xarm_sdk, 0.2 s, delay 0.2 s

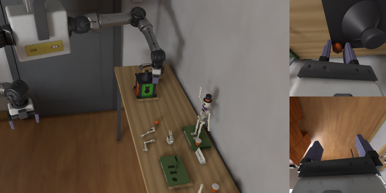R 579 -203 268, 0 0 -100, 0 100 0, 94. L 358 610 142, 0 0 -100, -86 51 0, 36. Base. Camera 1611 -199 1166, -68 40 -62, 46 89 7
right.set_servo_cartesian([578.7, -202.8, 267.6, -180.0, 0.0, 180.0])
right.set_gripper_position(850)
left.set_servo_cartesian([357.6, 610.2, 142.5, -180.0, -0.1, -120.5])
left.set_gripper_position(321)
base.move(0.0, 0.0, 0.0)

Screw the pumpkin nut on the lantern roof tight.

right.set_servo_cartesian([578.8, -202.8, 267.7, -180.0, 0.0, 180.0])
left.set_servo_cartesian([357.7, 610.0, 142.7, -180.0, 0.0, -69.8])
